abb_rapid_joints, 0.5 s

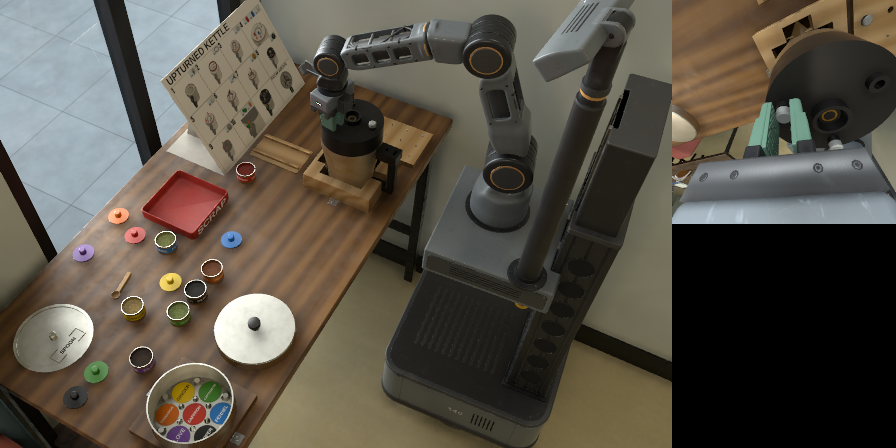R joints -9 12 101 0 68 24, 477 66 232, 0 0 -100, -26 -97 0, 16. Torso joints 432. Base. Camera -59 1211 1420, 26 -57 -78, -91 -42 0
MoveAbsJ [-9.0,11.6,101.0,-0.1,67.5,24.2], vmax, fine, tool0;
g_MoveTo 16.4;
Set_torso [432.1];
Set_base [0.0,0.0,0.0];

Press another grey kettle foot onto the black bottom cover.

MoveAbsJ [-9.0,11.5,100.8,-0.1,67.9,24.2], vmax, fine, tool0;
g_MoveTo 31.4;
Set_base [0.2,0.0,0.0];
